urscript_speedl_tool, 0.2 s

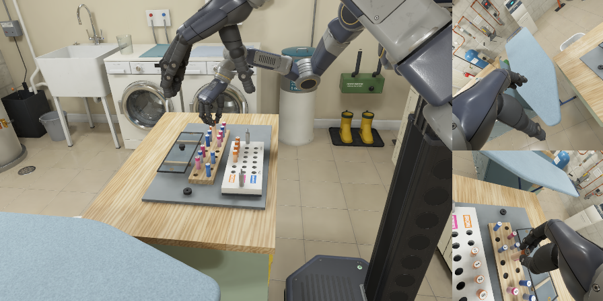R -64 448 971, 0 100 0, -79 0 -62, 8, tips 15 35 124, 24 57 125, 6 59 125, -10 41 58, -21 40 52. L -31 155 465, 0 100 0, 99 0 -15, 96, tips 15 12 123, 21 -106 124, 4 -106 125, -13 -107 122, -28 -104 102. Base. Camera 627, -2 50 86, 100 5 0

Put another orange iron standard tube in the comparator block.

speedl(in_tool([0.229, 0.008, 0.002, 0.00, -0.03, -0.23]), a=5) # right
rq_move(255) # right
set_thumb([0.000, 0.000, 0.000]) # right
set_index([0.000, 0.000, 0.000]) # right
set_middle([0.001, -0.004, -0.005]) # right
set_ring([0.000, 0.004, -0.007]) # right
set_little([0.000, 0.000, 0.000]) # right
speedl(in_tool([-0.002, 0.001, 0.000, 0.00, 0.00, 0.00]), a=5) # left
rq_move(0) # left
set_thumb([0.000, 0.000, 0.000]) # left
set_index([0.000, 0.000, 0.000]) # left
set_middle([0.000, 0.000, 0.000]) # left
set_ring([0.000, 0.000, 0.000]) # left
set_little([0.000, 0.000, 0.000]) # left
set_base([0.000, 0.000, 0.00])
